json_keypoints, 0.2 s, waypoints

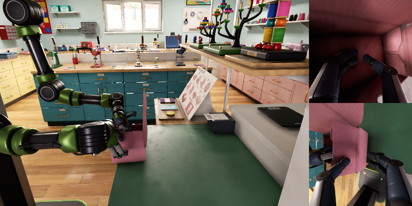R 529 -121 100, 27 52 -81, 21 -85 -48, 42, tips 0 -34 147, 12 25 147, -12 25 147. L 544 30 27, 40 -48 -78, -17 -88 45, 11, tips 0 15 146, 12 -14 147, -12 -12 146. Base. Camera 642 -750 514, 2 94 -35, 100 -3 -1
{"right": {"points": [497.0, -183.2, 197.1, 522.4, -94.3, 114.7, 535.2, -146.9, 85.0], "thumb": [0.0, -34.1, 147.2], "index": [11.5, 24.8, 146.6], "middle": [-11.5, 24.8, 146.6]}, "left": {"points": [496.1, 88.2, 120.8, 541.2, 16.8, 34.2, 546.5, 43.8, 20.2], "thumb": [0.0, 15.1, 145.6], "index": [11.5, -13.9, 146.7], "middle": [-11.5, -11.9, 145.9]}, "base": [0.0, 0.0, 0.000]}

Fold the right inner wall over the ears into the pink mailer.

{"right": {"points": [504.1, -165.1, 173.4, 526.3, -67.7, 100.7, 540.9, -114.0, 67.1], "thumb": [0.0, -30.1, 146.2], "index": [11.5, 25.2, 146.7], "middle": [-11.5, 25.2, 146.7]}, "left": {"points": [494.6, 88.8, 110.9, 537.3, 9.3, 28.0, 545.7, 53.1, 5.4], "thumb": [0.0, 15.4, 145.7], "index": [11.5, -13.9, 147.1], "middle": [-11.5, -49.6, 150.9]}, "base": [-0.1, 0.1, 0.000]}
